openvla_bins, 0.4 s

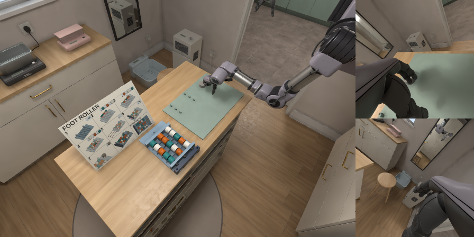R 589 -723 1300, 0 58 81, -79 -50 36, 96, tips 15 -12 123, 26 105 124, 5 106 125, -16 106 122, -40 102 103. L 222 -202 1275, 0 59 81, 20 79 -57, 66, tips 15 -6 124, 24 -88 125, 5 -88 125, -11 -40 66, -27 -38 60. Base. Camera 1837, 0 -58 -81

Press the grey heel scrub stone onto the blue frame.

128 128 128 128 128 128 255 128 128 128 128 128 128 128 128 128 128 128 128 128 128 128 128 128 128 128 128 128 176 128 128 128 128 128 128 128 128 128 128 128 128 128 128 128 172 156 99
